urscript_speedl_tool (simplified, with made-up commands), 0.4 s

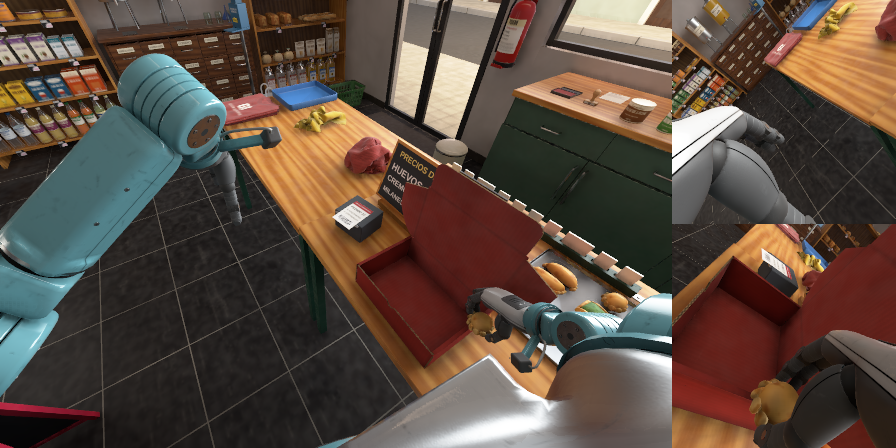R 314 570 258, -1 100 4, -23 -5 97, 47, tips 14 16 124, 21 78 125, 4 78 125. L -185 305 363, 0 100 0, 43 0 -90, 96, tips 15 12 123, 21 -106 124, 4 -106 125. Base. Head -26 46. Camera 687, 0 72 70, 100 0 0

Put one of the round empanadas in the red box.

right: speedl(in_tool([0.012, 0.168, 0.024, 0.09, -0.02, 0.02]), a=5)
right: rq_move(171)
right: set_thumb([0.000, 0.000, 0.000])
right: set_index([0.000, 0.000, 0.000])
right: set_middle([0.000, 0.000, 0.000])
left: speedl(in_tool([0.000, 0.000, 0.000, 0.00, 0.00, 0.00]), a=5)
left: rq_move(0)
left: set_thumb([0.000, 0.000, 0.000])
left: set_index([0.000, 0.000, 0.000])
left: set_middle([0.000, 0.000, 0.000])
set_base([0.000, 0.000, 0.000])
set_head([0.00, 0.00])
